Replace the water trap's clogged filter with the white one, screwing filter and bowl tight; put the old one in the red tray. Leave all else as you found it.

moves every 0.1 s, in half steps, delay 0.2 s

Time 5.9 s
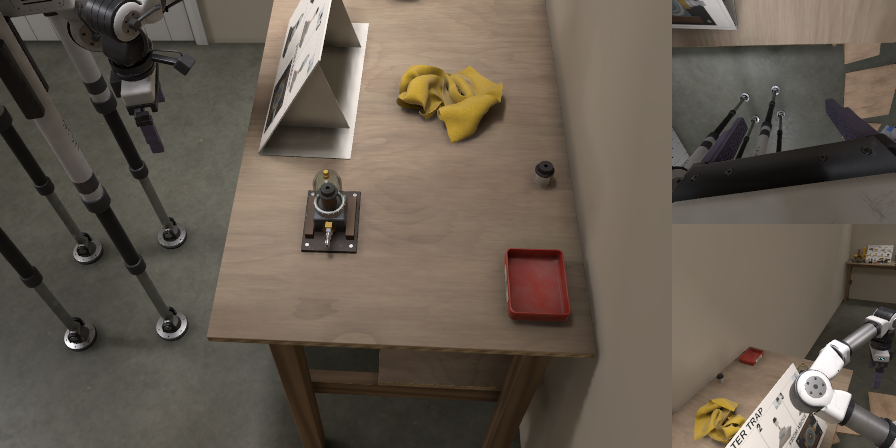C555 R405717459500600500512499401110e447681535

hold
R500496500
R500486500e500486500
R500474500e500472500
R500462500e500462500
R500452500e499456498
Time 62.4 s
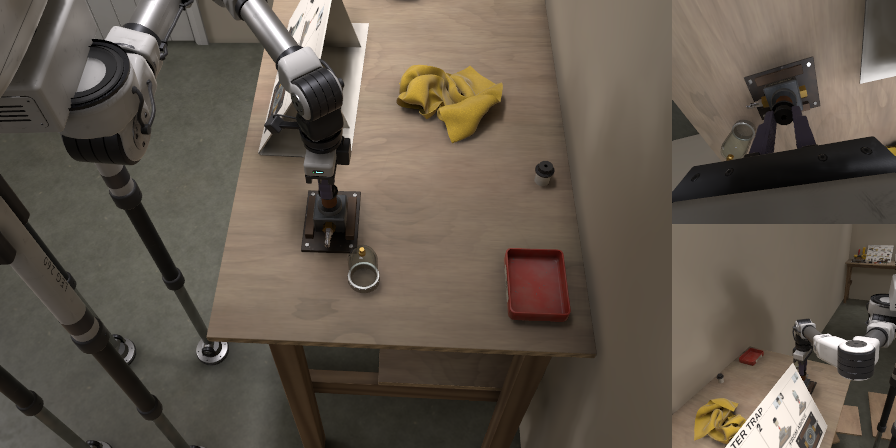C555 R477744440500600500502500600023e423669510

R499500499501388501500
R500500500501390501500e500500500
R500500500501390501500
R500500500501388501500
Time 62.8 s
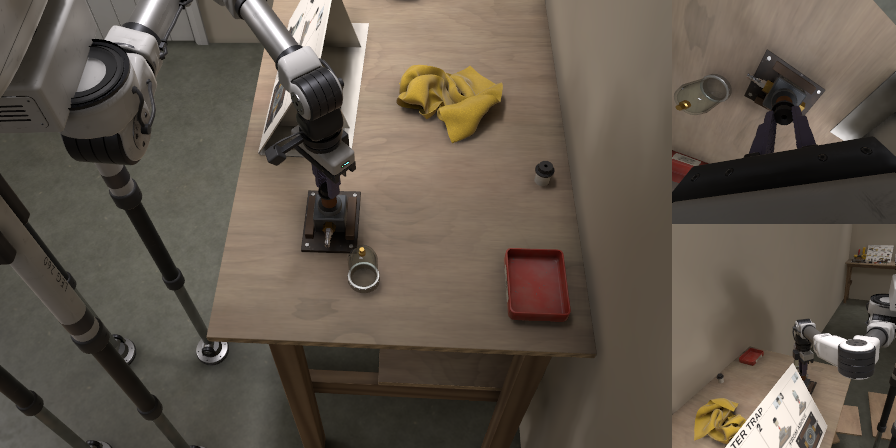C555 R477744440500600500427500569023e423668510

R500500500500396500500
R500500500500434500500e499504501
hold
hold
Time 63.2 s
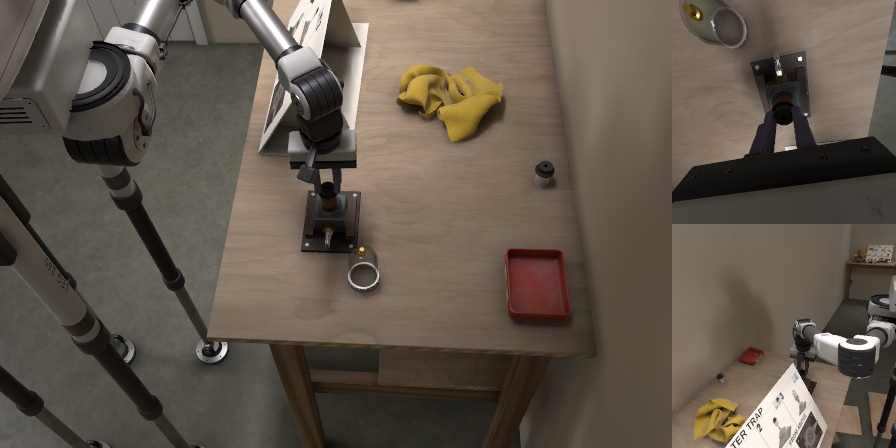C555 R477744440501600500401501489023e423668510

hold
R500500500499500501516
hold
hold
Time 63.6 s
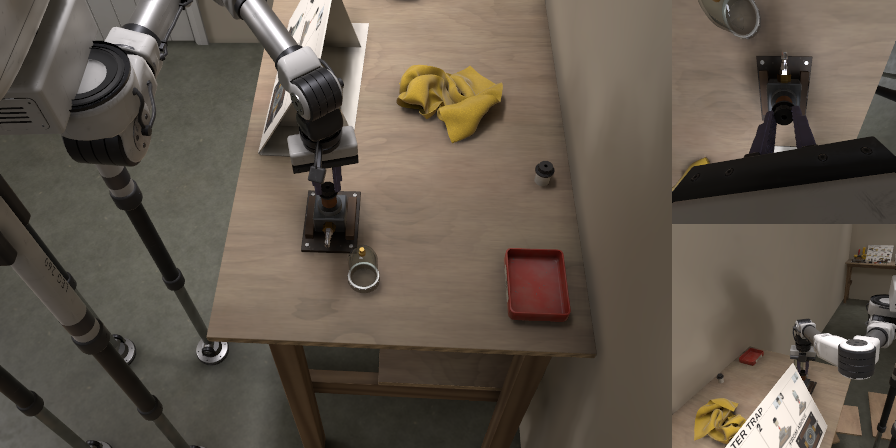C555 R477744440500600500401500484023e423668510

hold
hold
hold
R499500499500524500500
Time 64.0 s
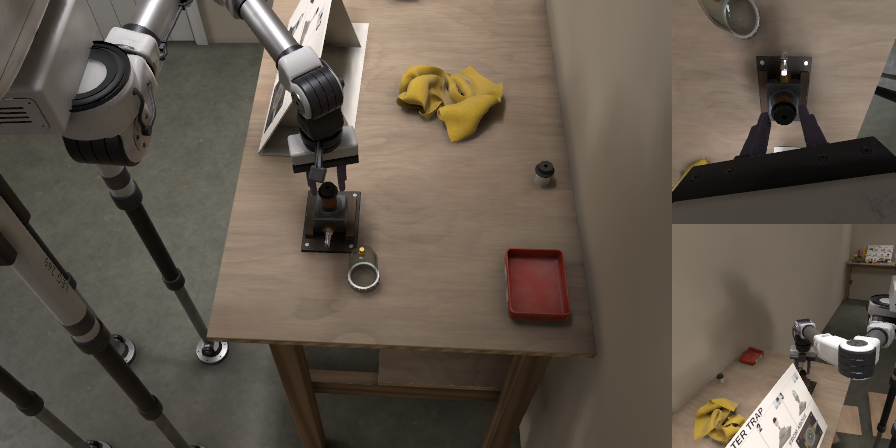C555 R477744440500600500401500484039e423668510

R500500500500564500500
R500500500501594499500
R500500500499604499500
R500500500499604499500
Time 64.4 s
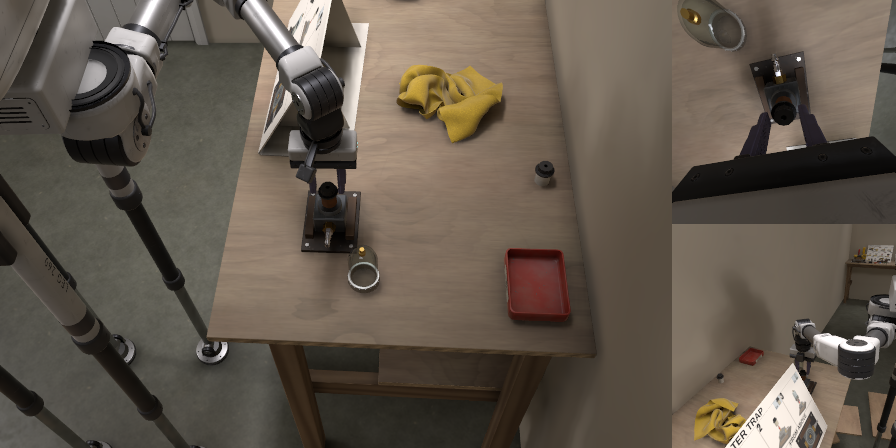C555 R477744440500600500403500525039e424668510

R500500500499604499500
R500500500500606500500
R500500500500604500500e501506501
R500500500499604499500
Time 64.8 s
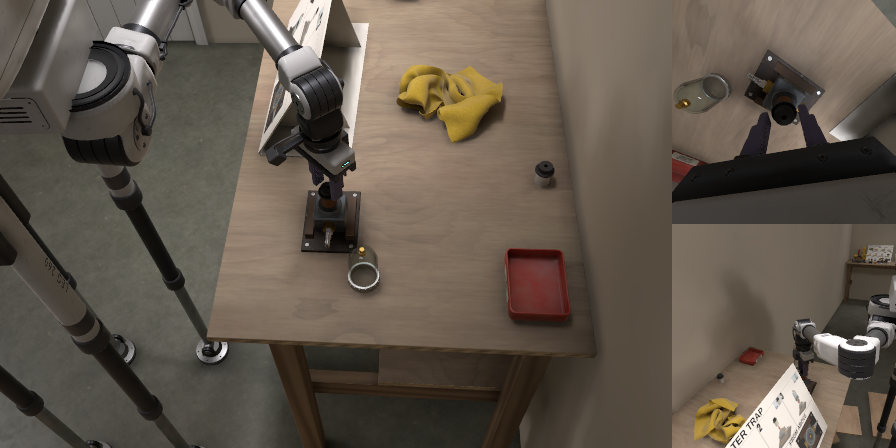C555 R477744440500600500441500581039e423668510

R500500500499604499500
R500500500499604499500
R500500500500606500500
R500500500500606500500
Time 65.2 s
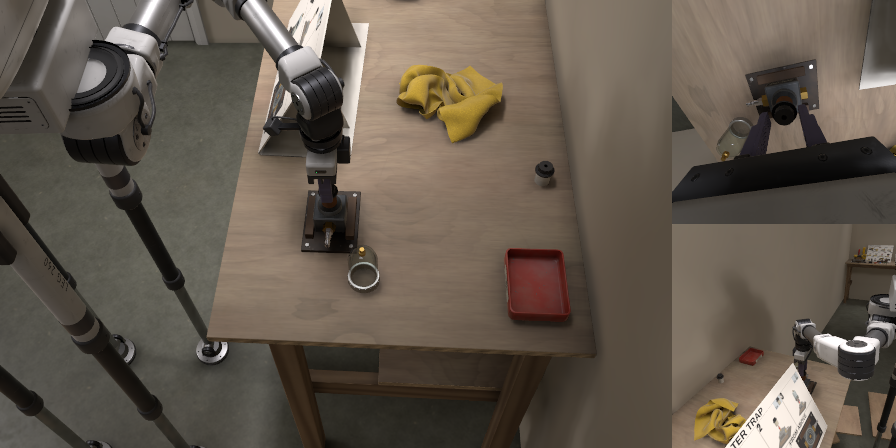C555 R477744440500600500515500599039e423669510

R500500500499604499500e499508501
R500500500499604499500
R500500500499604499500
R500500500500604500500
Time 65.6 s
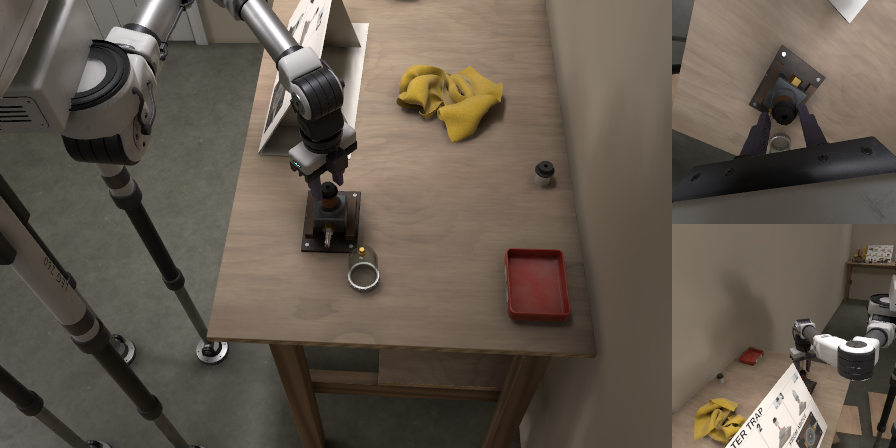C555 R477744440500600500586500551039e423670510

R500500500500604500500
R500500500499606499500e497504500
R500500500499606499500
R500498500500604500500
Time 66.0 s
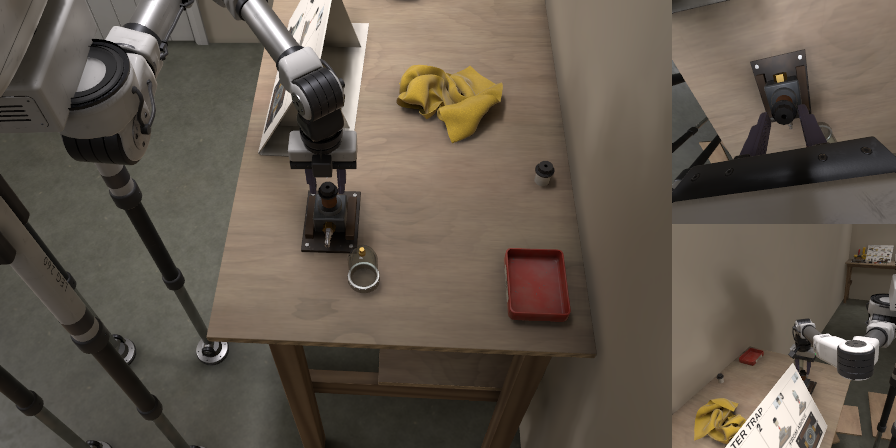C555 R477744440500600500597500475039e423669510

R500498500500604500500
R500500500499604499500
R500502500499604499500
R500500500499604499500
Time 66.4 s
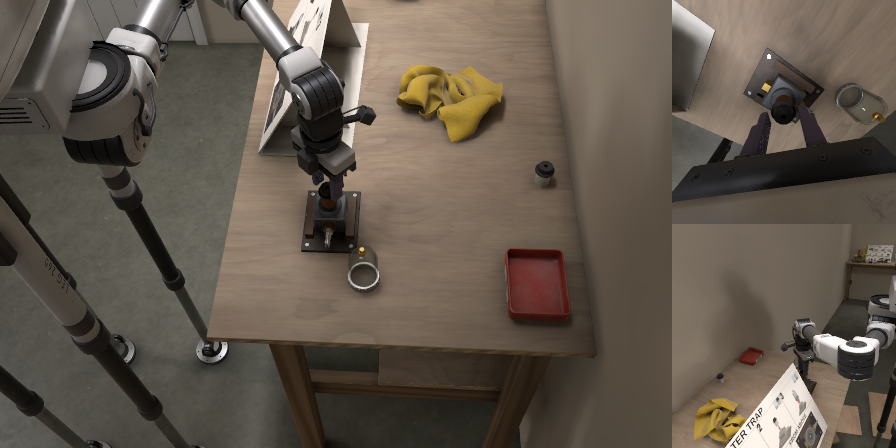C555 R477744440500600500559500419039e423669510

R500500500500606500500e501504501
R500500500501606499500
R500500500499604499500
R500500500499580499500
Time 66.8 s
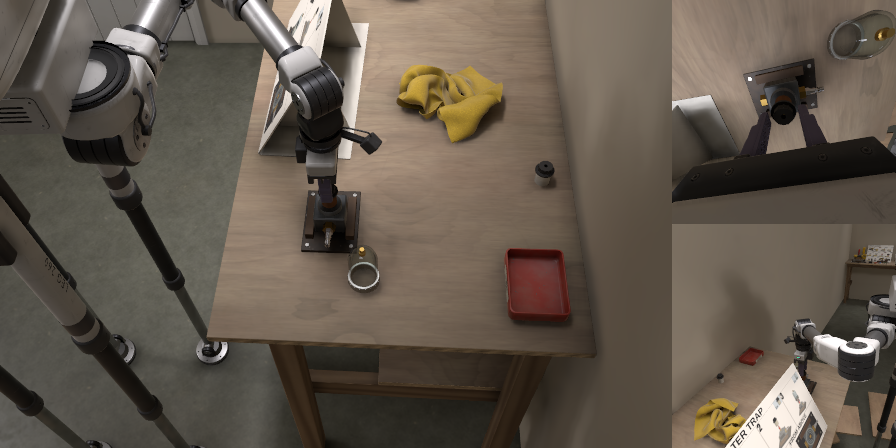C555 R477744440500600500484500401039e423670510

R500500500500540500500
R500500500
hold
R500500500500498500475
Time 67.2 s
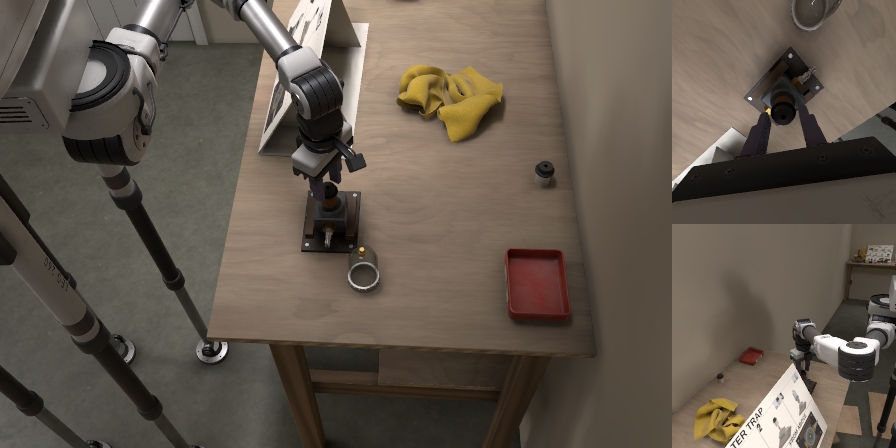C555 R477744440500600500441500419039e423670510

hold
hold
hold
hold
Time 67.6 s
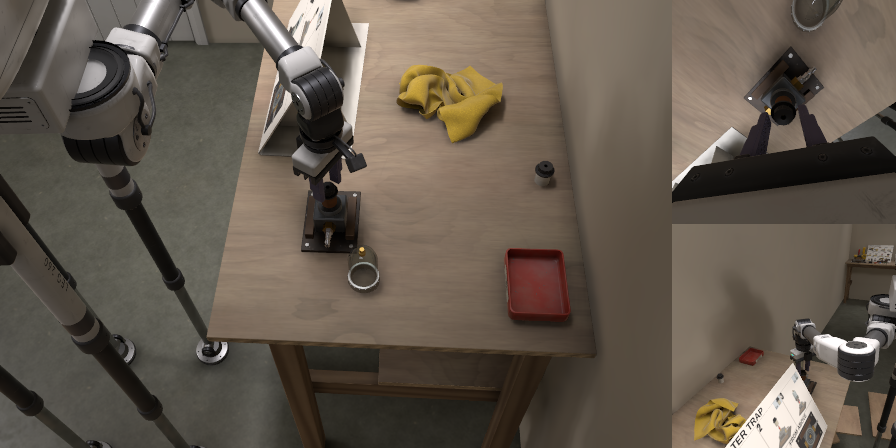C555 R477744440500600500442500419038e423670510

hold
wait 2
R500500500500456500500
R500500500500410500500e500506500
R500500500500392500500
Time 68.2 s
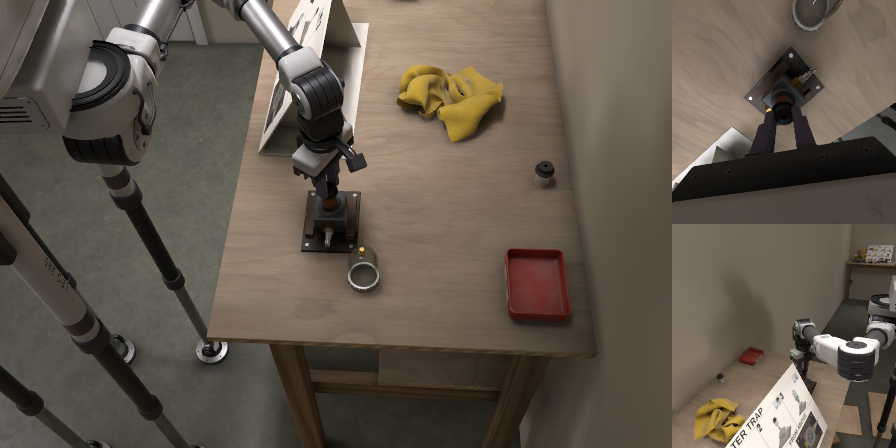C555 R477744440500600500445500417023e423670510

R500500500501390501500
R500500500501390501500
R500500500501390501500
R500500500501390501500
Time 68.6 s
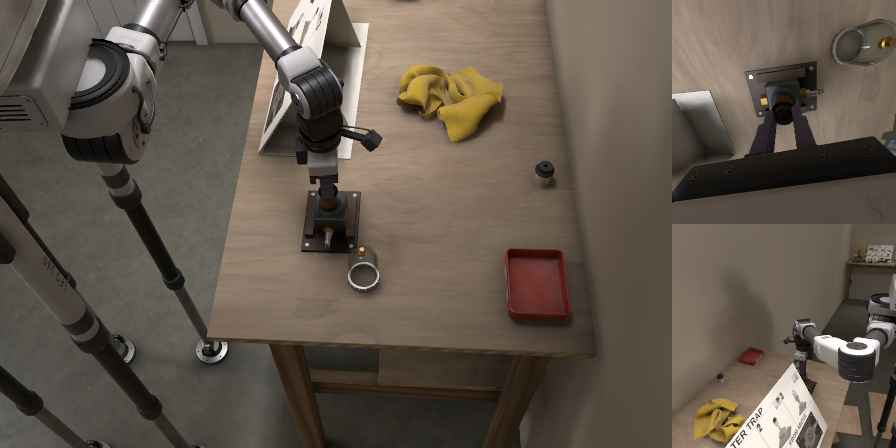C555 R477744440500600500511500401023e423670511

R500500500501390501500
R500500500501392501500
R500500500500392503500
R500500500500390503500e500504500
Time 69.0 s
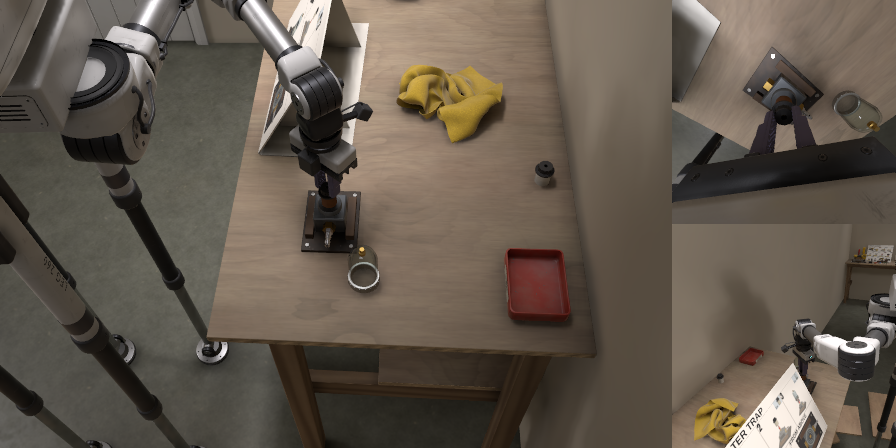C555 R477744440500600500581500441023e423669510

R500500500501390501500
R500500500501390501500
R500500500500390500500
R500500500500390500500
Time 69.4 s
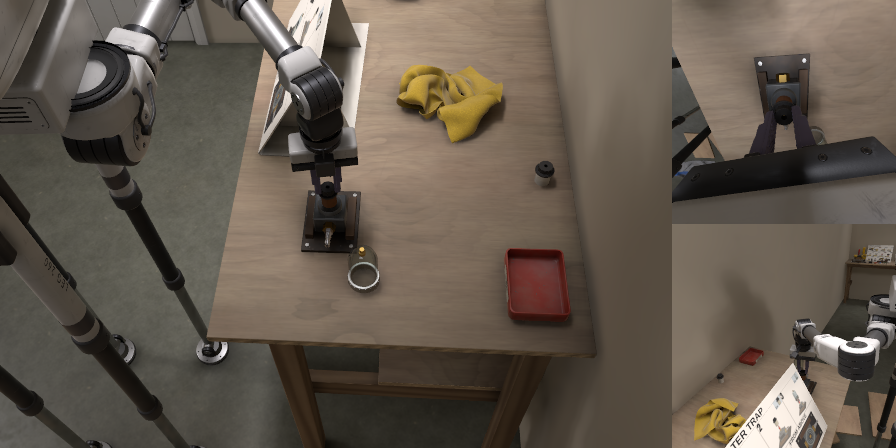C555 R477744440500600500596500528023e423669510

R500500500499390501500e499502499
R500500500499390501500
R500500500501392501500e501504501
R500500500501392501500
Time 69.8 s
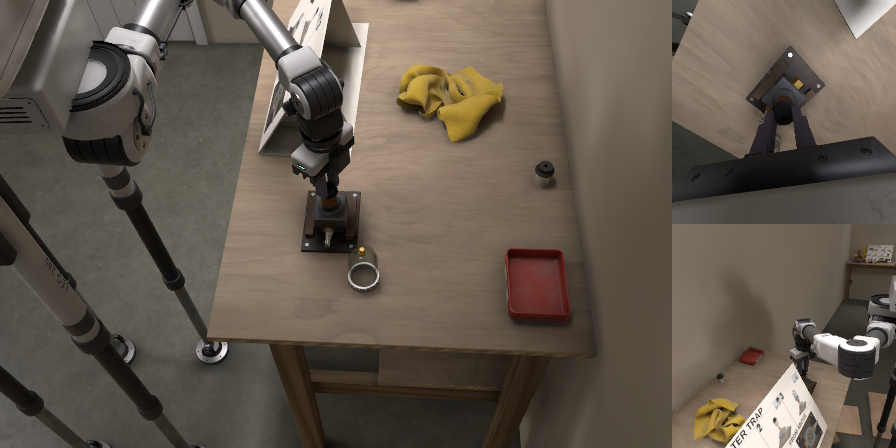C555 R477744440500600500544500590023e423669510

R500500500500390500500
R500500500500390500500
R500500500500390503500
R500500500500390503500
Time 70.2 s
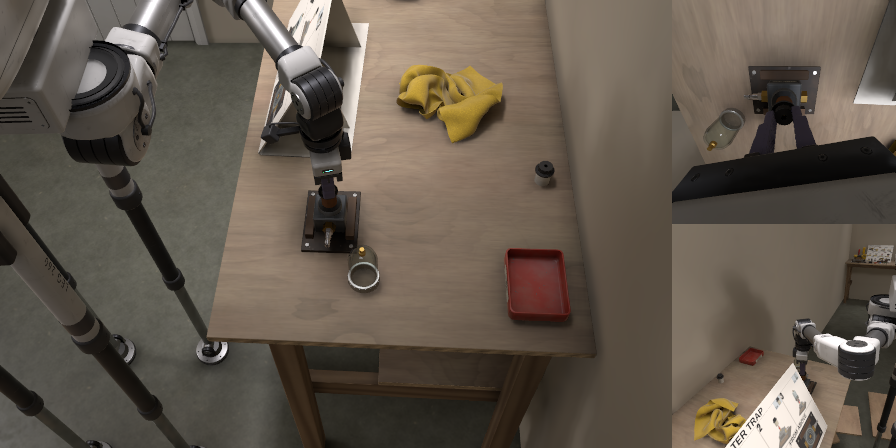C555 R477744440501600500465500594023e423668510

R500500500501390501500
R500500500501390501500e503504500
R500498500501396501500
R500494500501422501500
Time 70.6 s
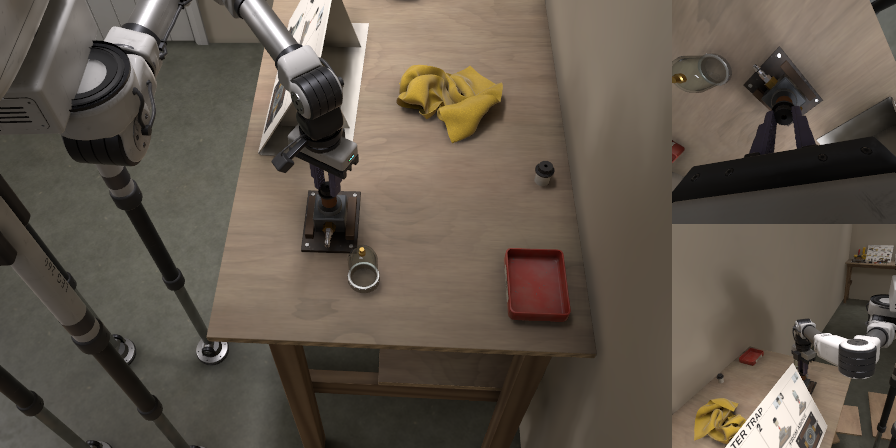C555 R477744440500600500412501547023e423668510

R500492500500450500500
R500494500500476500500
hold
hold
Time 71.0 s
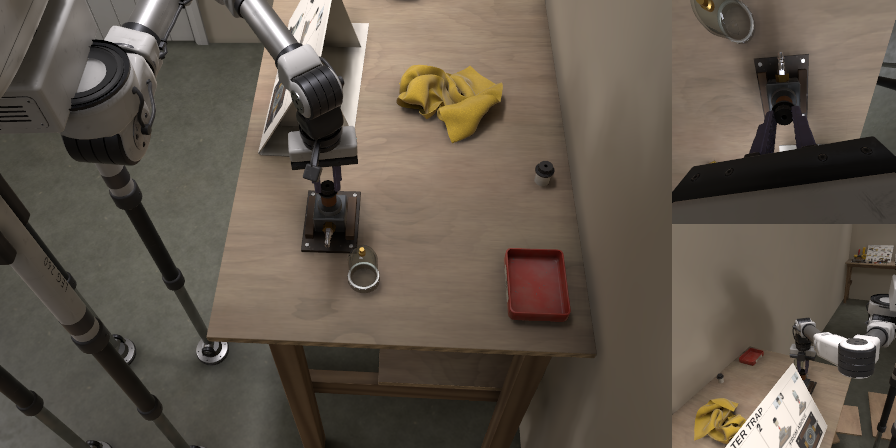C555 R477743440500600500401500490023e423667510

R500482500500496500500
R500462500500494500500
R503438500500492500500
R514428494500490500500
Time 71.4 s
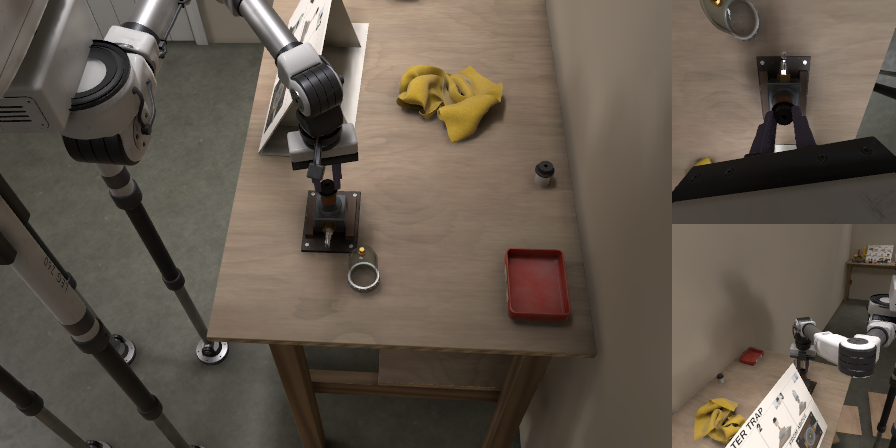C555 R477740440500600500401500485023e422665510

R544450479499490501500
R577484461500490503500
R595506454501490501500
R599514452501488499500
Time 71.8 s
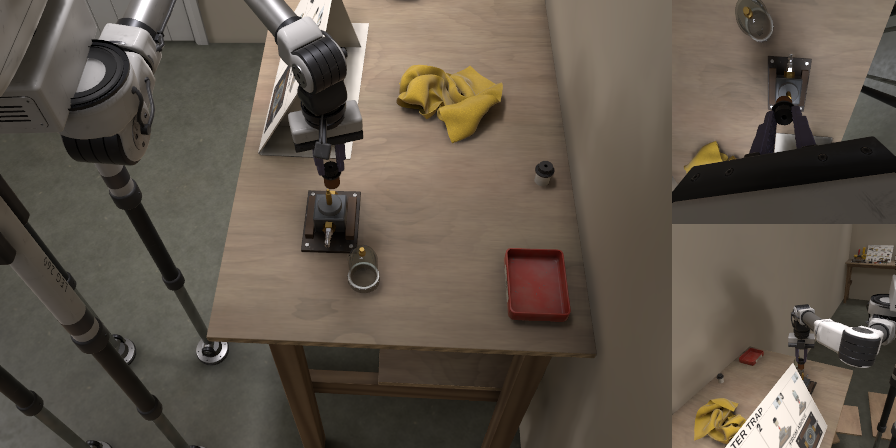C555 R481728438500600500402500479023e425660508

R598516451500488497500e594520452
R598518451499490499500e588520447
R601520451500490500500e585518441
R601518451501490499500e581518437
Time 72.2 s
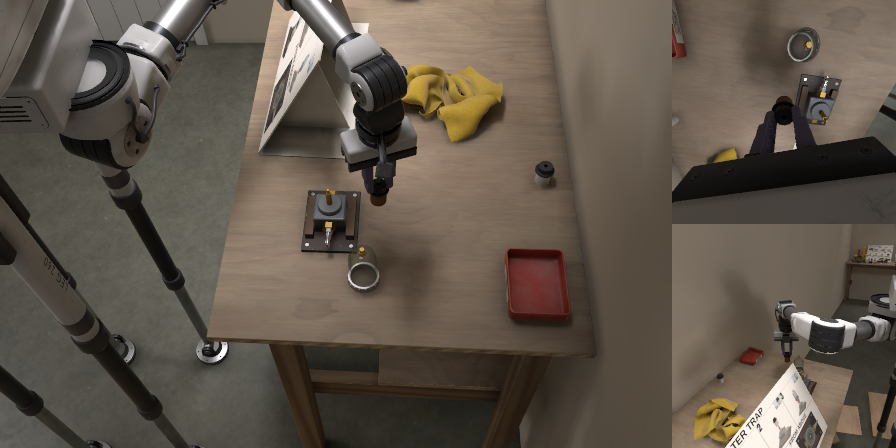C555 R502730428499600500404499471023e448661498

R601518451500490497500
R599518452500490497500
R599518452501488499500
R599520452501488499500
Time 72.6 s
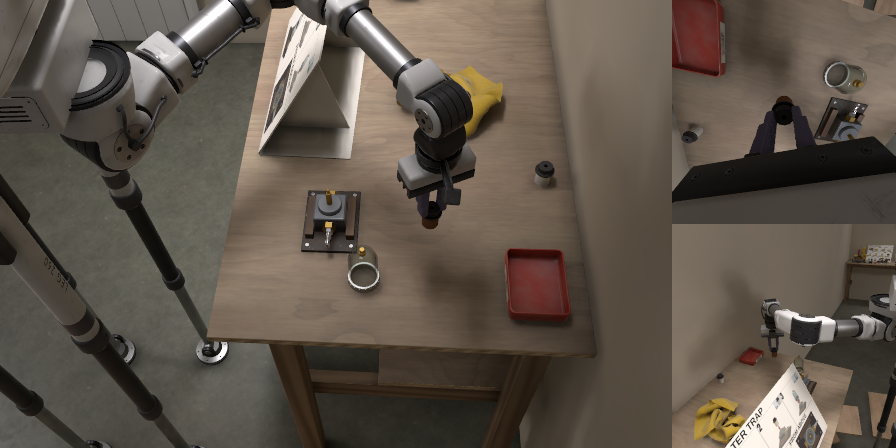C555 R527734416499600500407499463023e469666481

R599520452500490497500
R598522454500490497500
R591530455500490497500
R579540461501490499500
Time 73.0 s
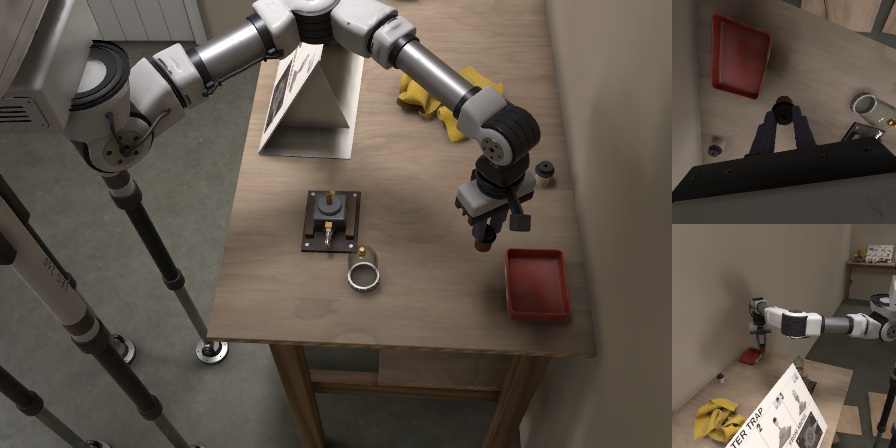C555 R545738407499600500410499456023e479670467

R551544478501492499500
R524540490500494497500
R508522500
R501508501
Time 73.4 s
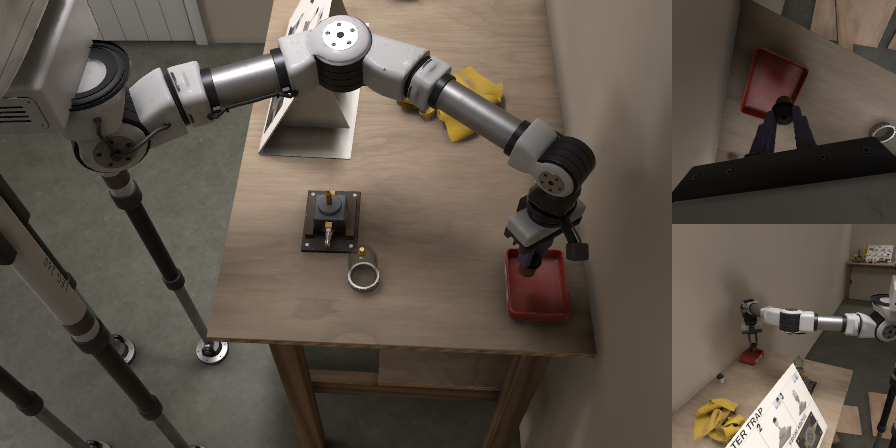C555 R561745399499600500414499450023e487677448

hold
hold
R500516500
R500532500
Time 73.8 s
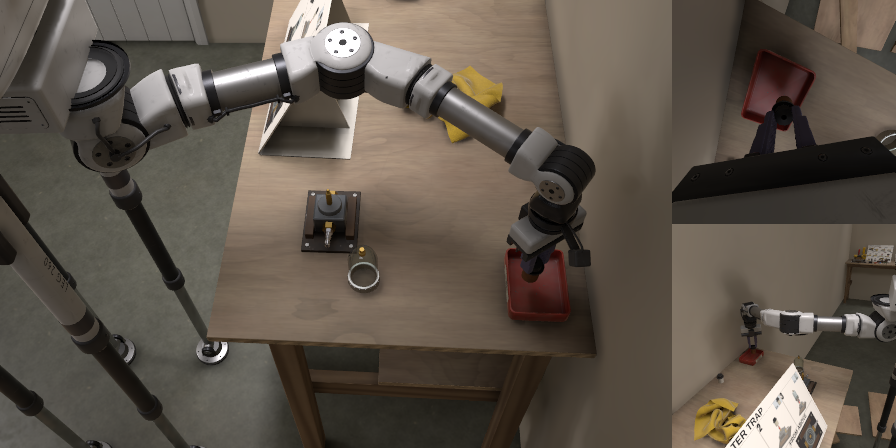C555 R562748399500600500414500449023e487678448

R500542500
R500544500
R500536500
R500524500
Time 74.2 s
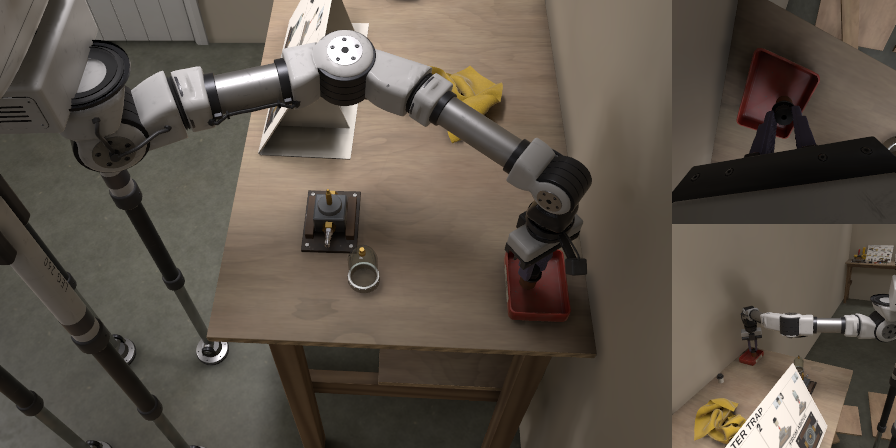C555 R562755399500600500414500449023e488681447

R500512500
hold
hold
hold
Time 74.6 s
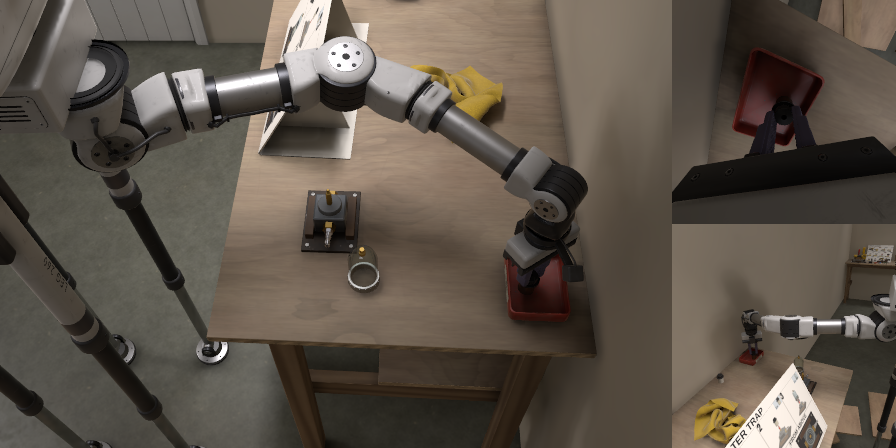C555 R562758399500600500414500449023e488684447

Re504478493
R499508501
Re504460484
R499508501501500501500e503446475
R499508501e503454472
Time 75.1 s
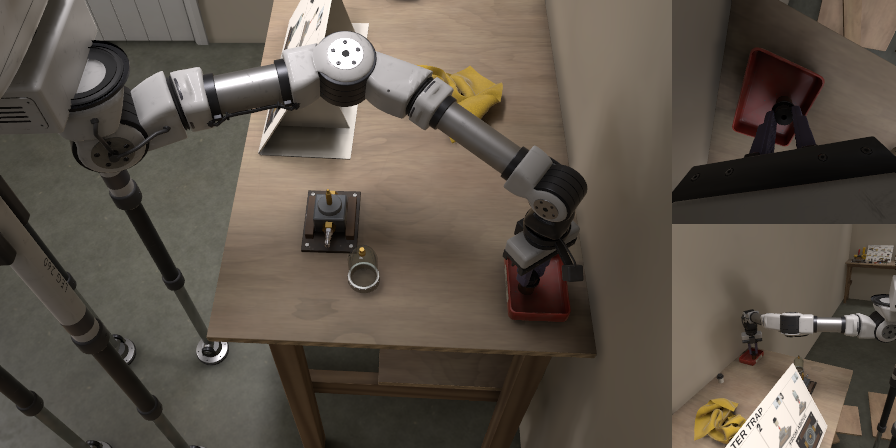C555 R562758399501600499414500449023e488678445

Re500466477
hold
hold
R499508501501500501519
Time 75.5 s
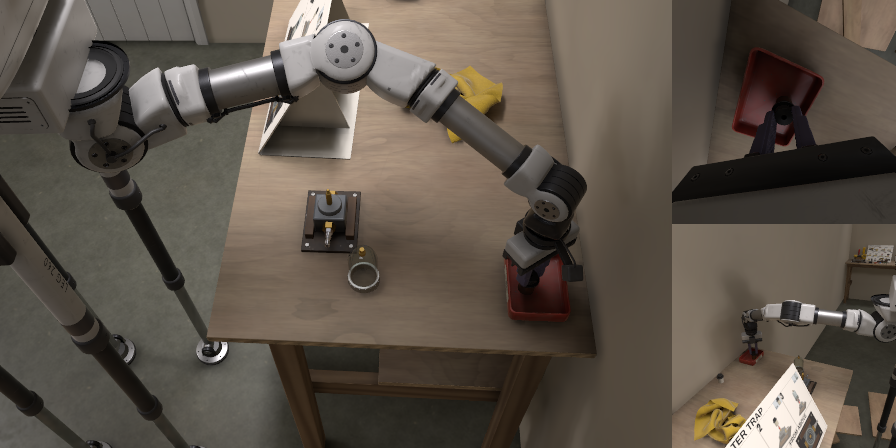C555 R562758398501600499414500449023e488671441

hold
hold
hold
R500498500500500500505
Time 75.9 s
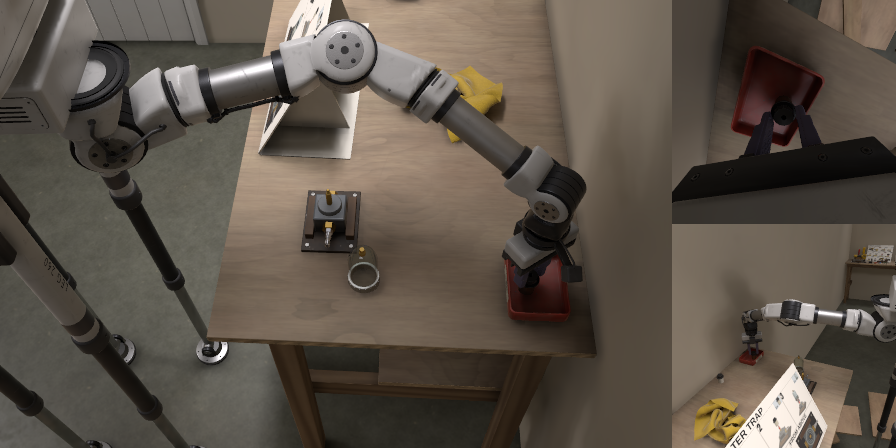C555 R562759399500600500414500449039e488670441

R500488500
R501474501500500500509
R506458511499496499500
R508446528497492497500
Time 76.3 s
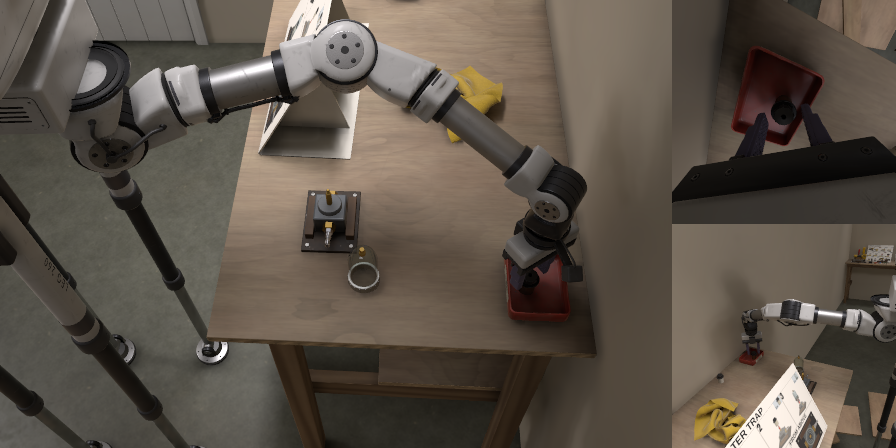C555 R562758399500600500414500449054e488670441

R517456554494486497500
R524482578490480496500
R529502592490476493500
R531508596490476493500
